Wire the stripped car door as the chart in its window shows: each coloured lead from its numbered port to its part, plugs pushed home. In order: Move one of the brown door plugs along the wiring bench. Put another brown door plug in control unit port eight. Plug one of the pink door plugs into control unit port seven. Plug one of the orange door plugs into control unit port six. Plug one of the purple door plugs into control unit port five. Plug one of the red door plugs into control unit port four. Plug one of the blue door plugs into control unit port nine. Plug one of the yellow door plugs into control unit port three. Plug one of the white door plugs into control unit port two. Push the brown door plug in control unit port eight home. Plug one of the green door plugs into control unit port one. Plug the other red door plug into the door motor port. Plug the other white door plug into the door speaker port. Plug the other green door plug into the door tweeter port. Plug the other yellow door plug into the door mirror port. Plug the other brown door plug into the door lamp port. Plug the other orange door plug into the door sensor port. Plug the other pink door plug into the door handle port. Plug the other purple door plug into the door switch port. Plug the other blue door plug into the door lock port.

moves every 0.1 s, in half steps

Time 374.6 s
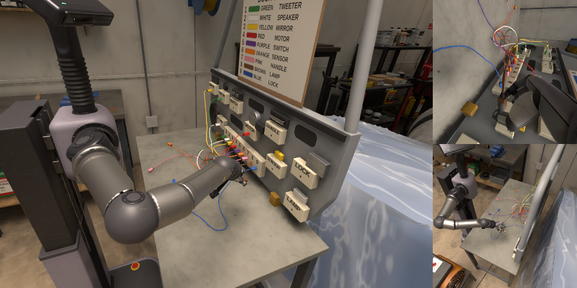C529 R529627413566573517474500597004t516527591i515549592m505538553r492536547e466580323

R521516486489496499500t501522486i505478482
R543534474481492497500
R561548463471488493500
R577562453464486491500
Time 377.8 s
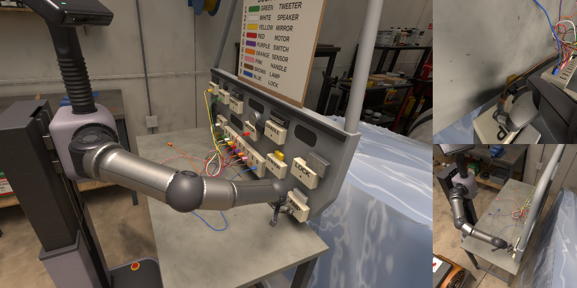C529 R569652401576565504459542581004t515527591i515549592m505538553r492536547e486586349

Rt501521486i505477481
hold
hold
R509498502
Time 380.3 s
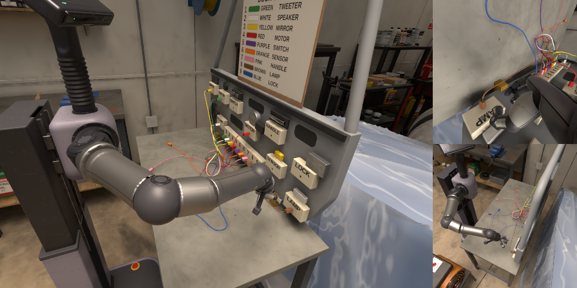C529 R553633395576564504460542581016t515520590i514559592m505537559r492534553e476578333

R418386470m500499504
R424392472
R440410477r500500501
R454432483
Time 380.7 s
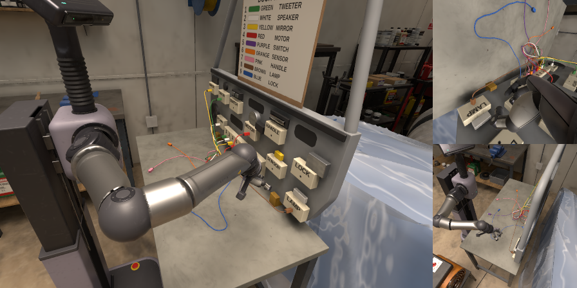C529 R541616391576564504460542581015t514520590i514559592m505536562r492534555e465577322

R473460491
hold
hold
hold
hold
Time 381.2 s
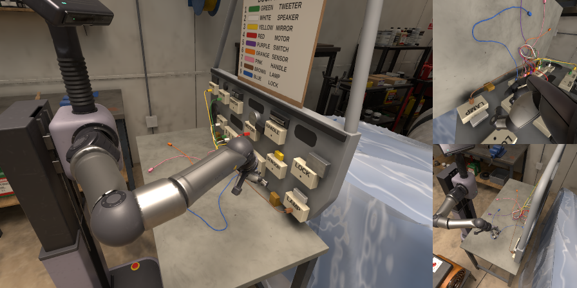C529 R539613390576565504460542581015t514520590i514559592m505536562r492534555e463577321

Rt500499501i500501502
Rt500495507i499507508
Rt500484513i498518513
Rt500475512i499523510
Rt500475506i500519504
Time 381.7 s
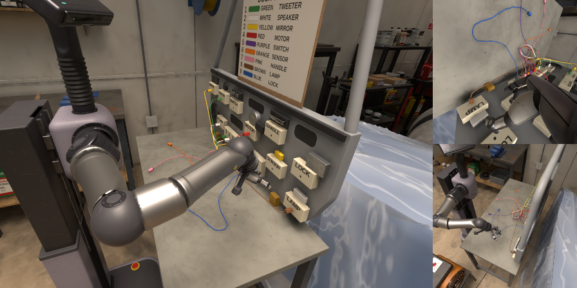C529 R539613390576565504460542581047t514500605i512582605m505536562r492534555e463577321

Rt498485500i501511499
hold
hold
hold
B499502504
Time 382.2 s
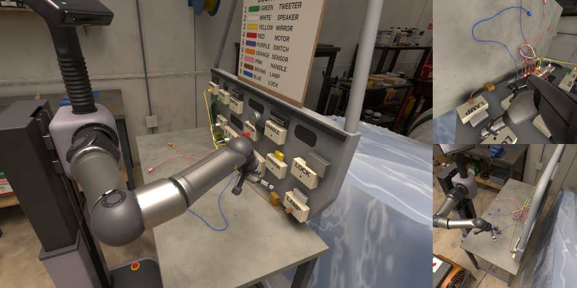C529 R539613390576565504460542581059t513490603i513587605m505536562r492534555e463577321

B497507514
B494514528
B490522543
B487528557
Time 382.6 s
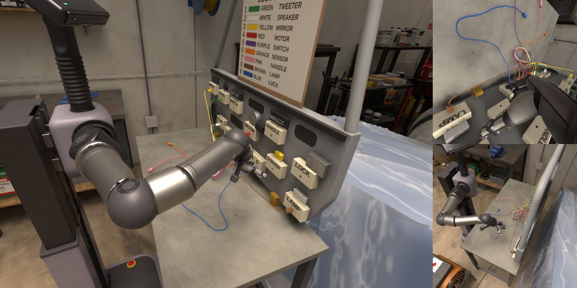C529 R535613408575565511452542577059t513490603i513587605m505536562r492534555e465577330

B484533566
B483536572
B482537575
B482536574
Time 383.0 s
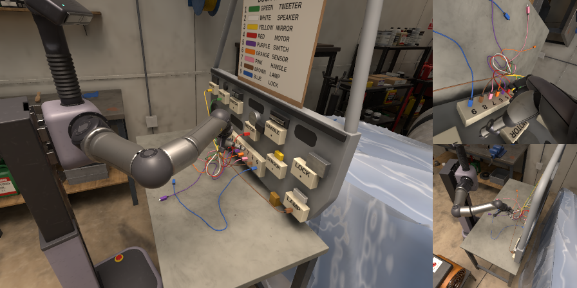C529 R518613449571565527437542565059t513490603i513587605m505536562r492534555e466577357

B483534569
B486530561
B489524550
B492518537
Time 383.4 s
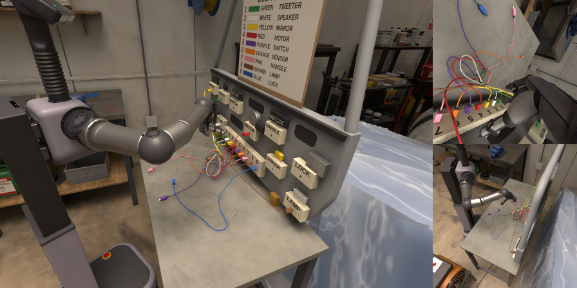C529 R499613478566565538427542554059t513490603i513587605m505536562r492534555e463577380

B495510521
hold
hold
hold
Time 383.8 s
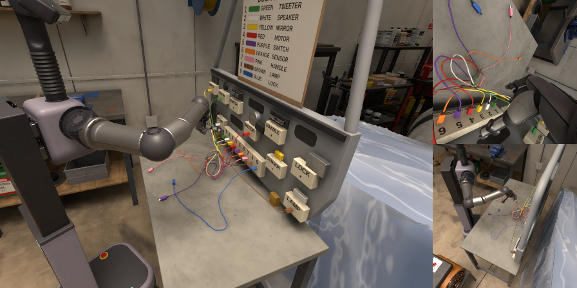C529 R497613481565565540426542552059t513490603i513587605m505536562r492534555e462577385

R499498502
hold
hold
R498498501
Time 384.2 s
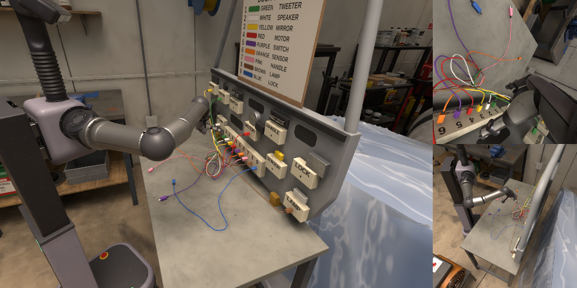C529 R497613481565565540426542552059t513490603i513587605m505536562r492534555e462577385

hold
hold
hold
R491500506499506502500t500507501i500492501
R485504514495512505500t500511501i500488501
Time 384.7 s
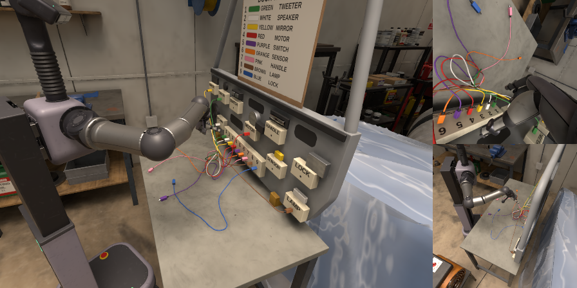C529 R496613482565565538427542553053t513494604i513581606m505536562r492534555e462577385

R476508525492522510500t500514501i500489500
R468512535490530515500t500512500
R462514543489536520500t500512500i500493499
R458516546487538522500t500512500i500489500
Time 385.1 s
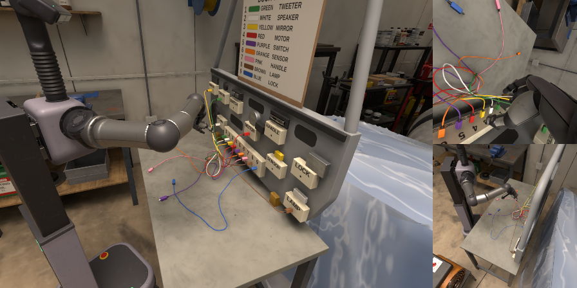C529 R491615487564573523433539563032t513509605i513570605m505536562r492534555e465574391

R458516546488540524500t500511500i500488500
R458516544488540524500t500504500i500496500
R458516544490538525500t501517496i502483496m500500498r500500498
R458516544492538525500t500503500i500497500m500500501r499500500
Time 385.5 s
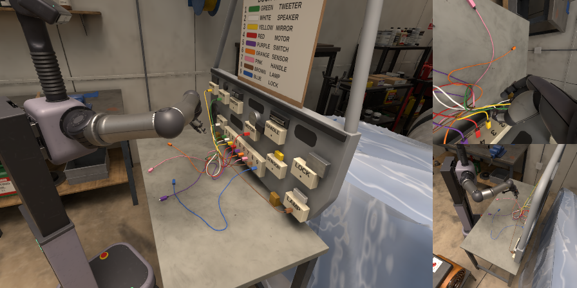C529 R484618494556583504443535575010t513523603i514555604m505536561r492534555e467568402

R460516544492538525500t501511498i501486497m500500499r500500499
R460518544492538525500t499495501i498506501m500500501r500500501
R460518544495538526500i499506501e503496557
R460516544496538526500
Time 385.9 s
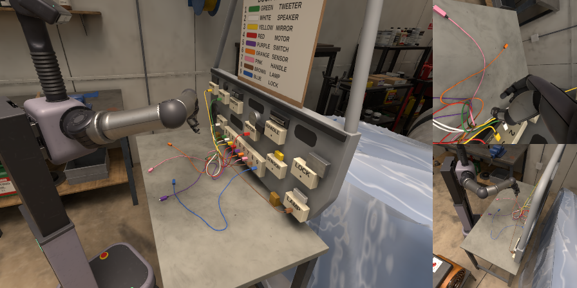C529 R478622501543590490456531585014t513521604i513558605m505536562r492534555e468565412

R461516541496536526500
R463516541498534525500
R463516539498534525500
R465514538500532525500
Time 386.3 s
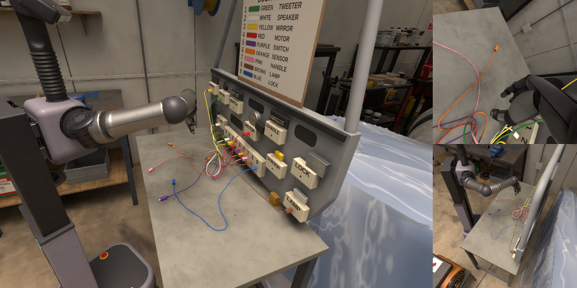C529 R471625507526595481470526592016t512519604i513560605m505536562r492534555e467565421

R462514537500534525500
R461514539503534526500
R459514540503536526500
R457516542505536528500
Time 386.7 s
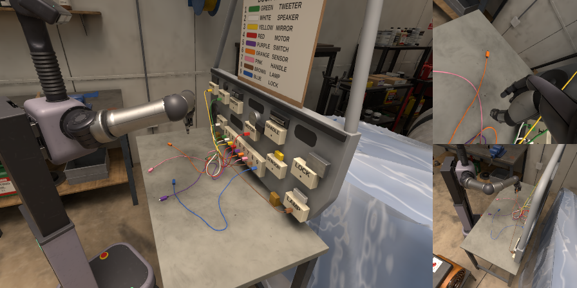C529 R464628514507597479486522596016t512519604i513560605m505536562r492534555e467566427

R457518540505536528500
R457518540508536529500e498516525
R457516540508536529500e499518521
R457516540510536528500e499518519
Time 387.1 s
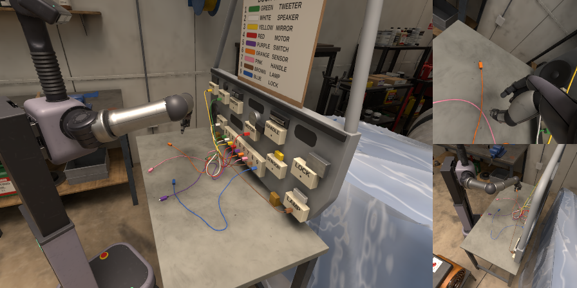C529 R457631521486598483503517598016t512519604i513560605m505536562r492534555e466568432

R457516540511536526500e498514517
R456518538511536526500
R456518538513536526500
R456518536515534525500
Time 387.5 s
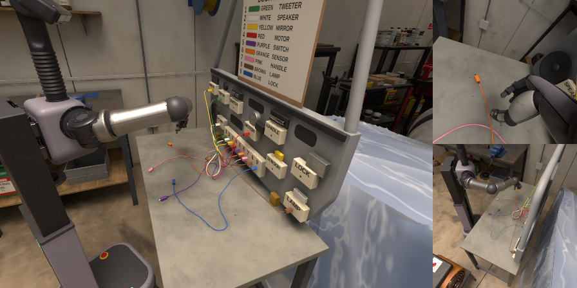C529 R450634528469595494521513597016t512519604i513560605m505536562r492534555e466570435

R454518539517534525500
R454518539517534525500
R454518539519534524500
R454518537518534522500e490500525
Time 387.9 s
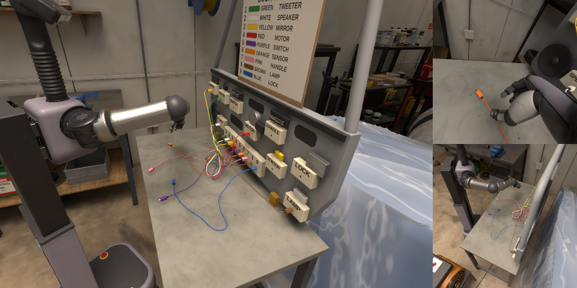C529 R442637535457590511539508592016t512519604i513560605m505536562r492534555e465570439

R454518537520534522500e492508525
R453518535520532522500e497528519
R455522535522530521500e502552514
R464528536522528519500e504582509
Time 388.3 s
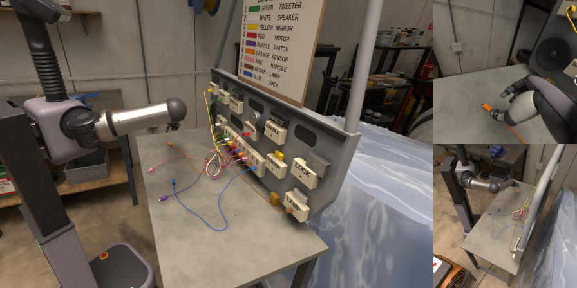C529 R435640541450582529554503584016t512519604i513560605m505536562r492534555e464573442

R485550537519524516500
R510576537515520510500
R520600530510514506500
R520606522
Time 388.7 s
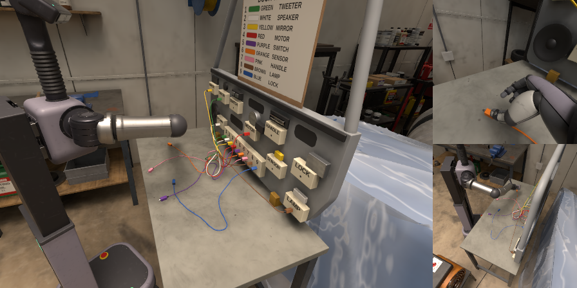C529 R436653547449576540562500578016t512519604i513560605m505536562r492534555e463590444

R511588511502504501500
R505562503
R500532500
hold
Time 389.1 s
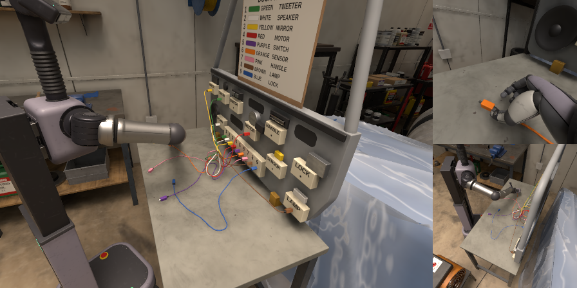C529 R437663548449575541563500577016t512519604i513560605m505536562r492534555e461599446

hold
hold
hold
R491506504
R484514510498502499500
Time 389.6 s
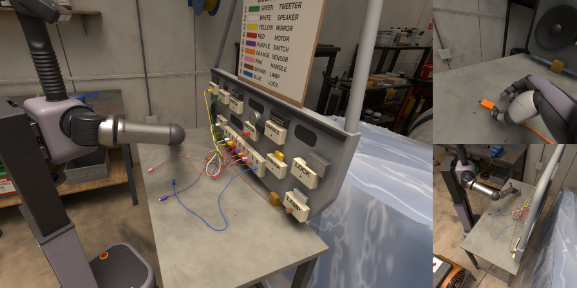C529 R436664549449575542563500577016t512519604i513560605m505536562r492534555e460600446

R477524516495502497500
R476526519
R481524515497502497500
R488516509
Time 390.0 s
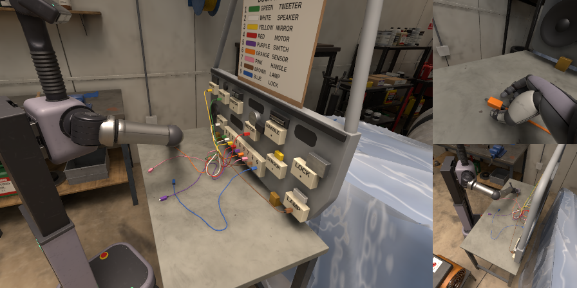C529 R433668551450577540564501577016t512519604i513560605m505536562r492534555e457603450

R493508504
hold
hold
hold
Rt500504500i500495500
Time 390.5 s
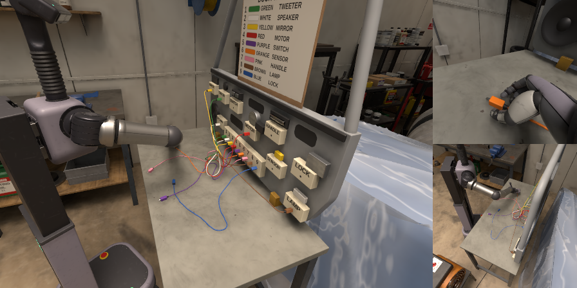C529 R433669552451577540564501576016t512519604i513560605m505536562r492534555e456604450

Rt500505500
Ri500494500
Rt500504500i500494500
Rt500503500i500494500
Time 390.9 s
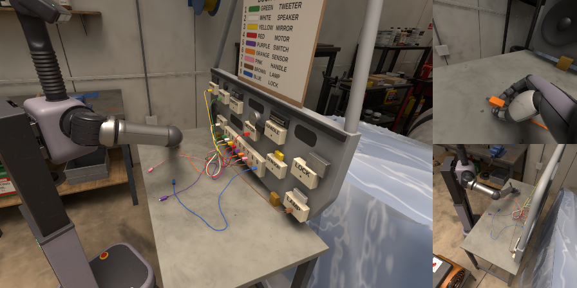C529 R433669552451577540564501576007t513525604i513552606m505536562r492534555e456604450

Rt500503500i500494500
Rt500503500i501494500
Rt500502500i501496499
Rt501509497i502490496m500500499r500500499
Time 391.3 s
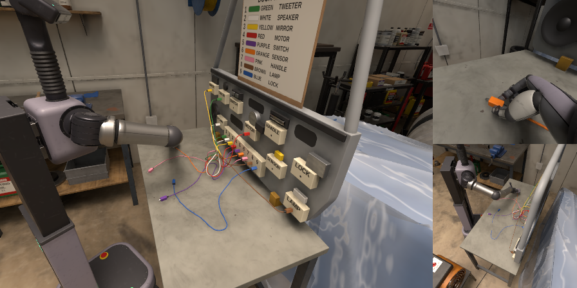C529 R433669552451577540565501576005t513525605i514549606m505536562r492534555e456604450

Rt502517494i503484492m500500497r500500497
R498498499t502519493i503482492
R498490499t502519493m500500497
R498478499m500500497r500500498
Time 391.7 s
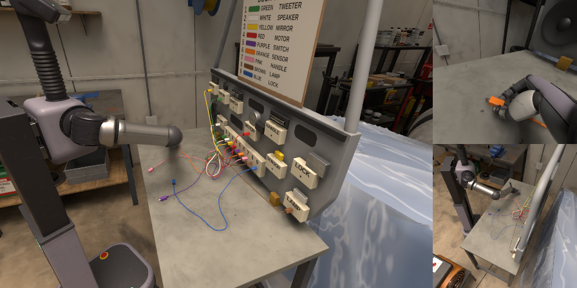C529 R433669552451577540565501576003t512527604i514548605m505537559r492534552e457604450

R498462501r500500498
R498450501i503482492m500500497r500500498
R498450501e513458501
R498460499m500500498r500500498e511462501
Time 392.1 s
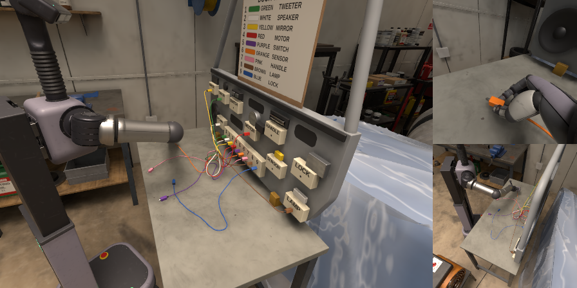C529 R433661552451577541565501576003t512527604i513548605m505537555r492534550e458599450

R498476499m500500498e506478500
hold
Rm500501498r500501499
hold
R498498501
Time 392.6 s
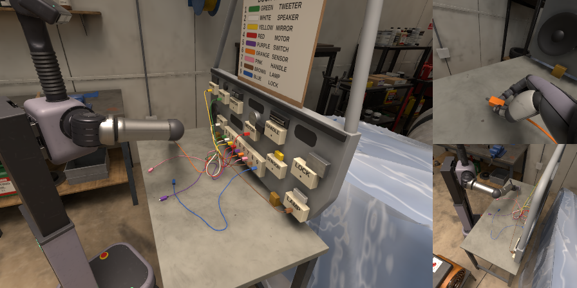C529 R433659552451577540565501576003t512527604i513548605m505538553r492535548e459596450

Rr500501499
R498490501
R498476499
R496446491500502500500
R489410476498506501500
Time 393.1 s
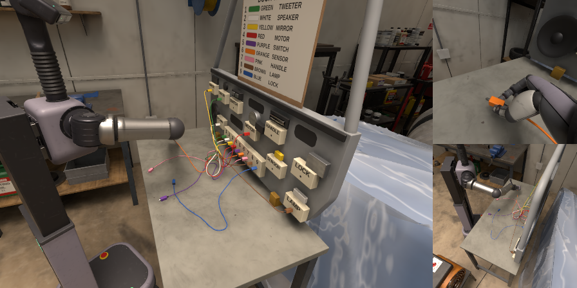C529 R433656551451577541565501576003t512527604i513548605m505538553r492535547e460594449

R495398458498514501500
R509410440499522502500
R528438426497530503500
R547458419497534503500
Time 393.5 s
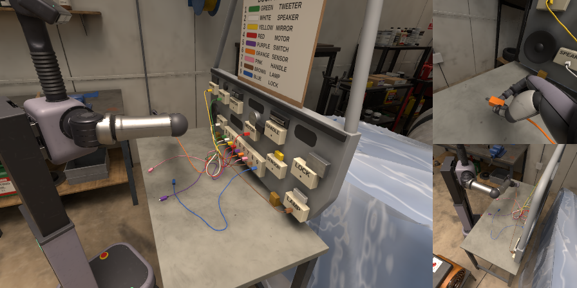C529 R434641543455577545573502569003t512527604i514548605m505538553r492535547e465587440

R558468414497538503500
R563472411497540503500
R563474411497542505500
R563476411497542505500
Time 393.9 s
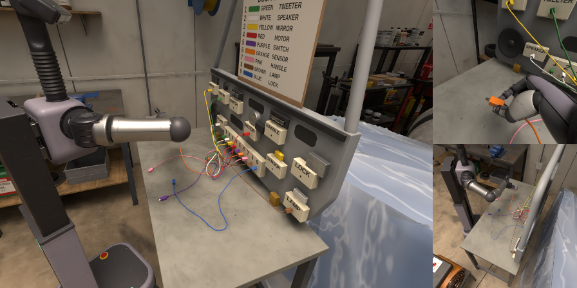C529 R445636529464577553586505550003t512527604i514548605m505538553r492535547e469585426

R563476411497540505500
R563474411497540505500
R563474411497540505500t503518493r500501499
R564474413497542505500
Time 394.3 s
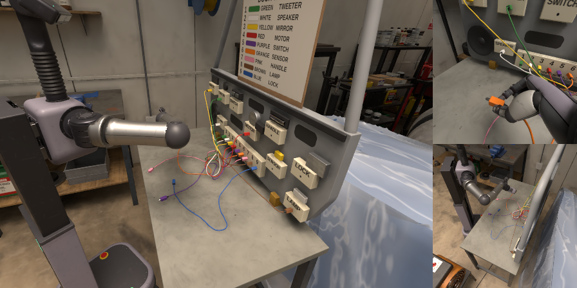C529 R456632514475577559595509529003t513527604i514548605m505538553r492536547e470583411

R564474413497542505500
R564476413499542504500
R564474413499540504500
R564474413499540504500
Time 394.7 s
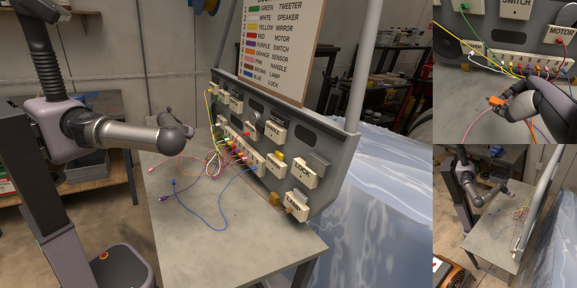C529 R468628499488577563599511505003t513527604i514548605m505538553r492536547e467582398

R564474413499540504500
R562474413499542504500
R562476413499542504500
R560476416499540504500
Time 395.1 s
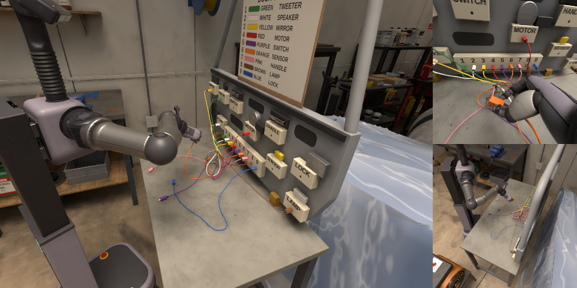C529 R479624484501576564597514481003t513527604i514548605m505538553r492536547e463582386

R562480420501538504500
R561484426501536504500
R566492429501536504500
R572500429501538504500
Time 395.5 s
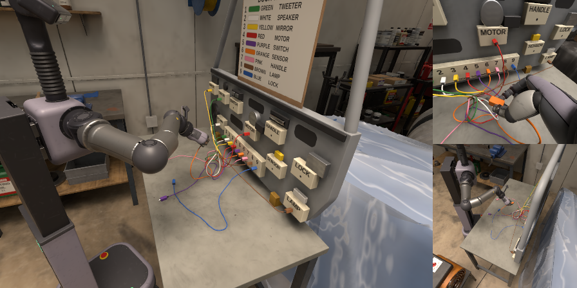C529 R490621471513576564591517461003t513527604i514548605m505538553r492536547e458583377

R580506427501540504500
R584508426501540504500
R585508424503542503500
R585508424503542503500
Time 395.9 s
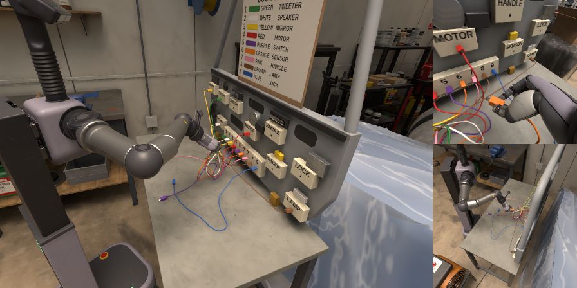C529 R504622458525576560579520442003t513527604i514548605m505538553r492536547e455584373

R585506424503542503500
R585506424503542503500
R585506424503542503500
R585508424502542501500
